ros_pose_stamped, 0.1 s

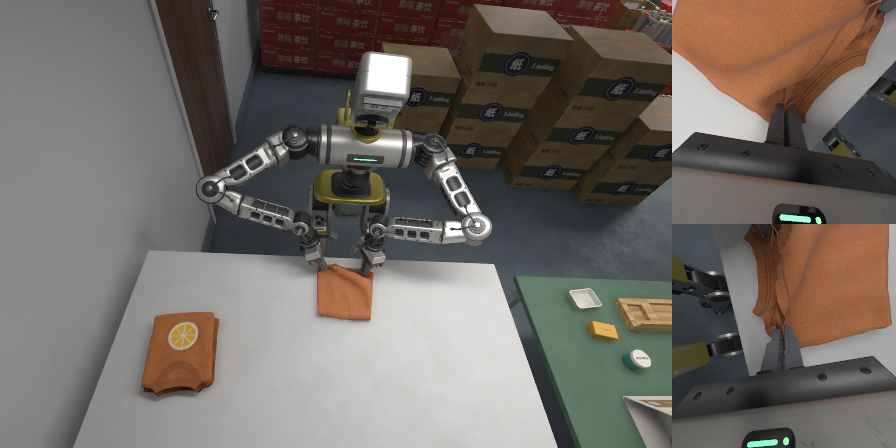R 300 -107 834, 22 41 -89, 97 0 24, 5. L 312 40 828, 25 -9 -96, -92 -33 -21, 3. Base. Camera 938 -182 1892, -62 9 -78, 2 99 10
right_pose: {position: {x: 0.2998, y: -0.1072, z: 0.8339}, orientation: {x: -0.669, y: -0.704, z: -0.230, w: 0.063}}
right_gripper: {position: 0.0047}
left_pose: {position: {x: 0.3122, y: 0.0400, z: 0.8282}, orientation: {x: -0.805, y: 0.578, z: -0.130, w: 0.035}}
left_gripper: {position: 0.0033}
base: {forward: 0.0000, left: 0.0000, turn_left: 0.000}

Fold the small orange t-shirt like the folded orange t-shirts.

right_pose: {position: {x: 0.2998, y: -0.1073, z: 0.8339}, orientation: {x: -0.669, y: -0.704, z: -0.231, w: 0.064}}
right_gripper: {position: 0.0017}
left_pose: {position: {x: 0.3135, y: 0.0399, z: 0.8373}, orientation: {x: -0.805, y: 0.578, z: -0.130, w: 0.035}}
left_gripper: {position: 0.0005}
